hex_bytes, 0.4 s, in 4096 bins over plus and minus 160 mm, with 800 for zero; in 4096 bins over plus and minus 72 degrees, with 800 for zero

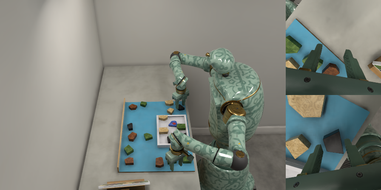R 204 1337 1566, 1 100 0, 81 -1 59, 46. L 125 1274 1003, 0 100 0, -84 0 -55, 46. Base. Camera 1379, -2 62 78, 100 4 0

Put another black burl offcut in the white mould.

8037F987D80080080095280080080080080080095C800800800
